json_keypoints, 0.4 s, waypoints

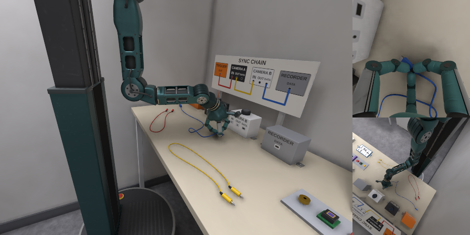R 458 -5 14, 25 7 -97, -92 -28 -26, 10, tips 0 -13 136, 11 6 137, -12 7 136. Base. Camera 129 -652 377, 16 91 -38, 99 -16 4
{"arm": {"points": [427.8, -13.6, 129.5, 471.4, -0.5, 17.5, 443.9, -8.8, 9.7], "thumb": [0.0, -12.8, 136.4], "index": [11.0, 6.4, 136.9], "middle": [-12.1, 7.0, 136.4]}, "base": [0.0, 0.0, 0.000]}

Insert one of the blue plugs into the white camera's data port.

{"arm": {"points": [427.1, -14.0, 130.3, 466.2, -2.2, 17.0, 447.7, -7.8, 11.8], "thumb": [0.0, -10.0, 135.0], "index": [6.1, 3.7, 134.3], "middle": [-8.0, 4.8, 134.4]}, "base": [0.1, 0.0, 0.000]}
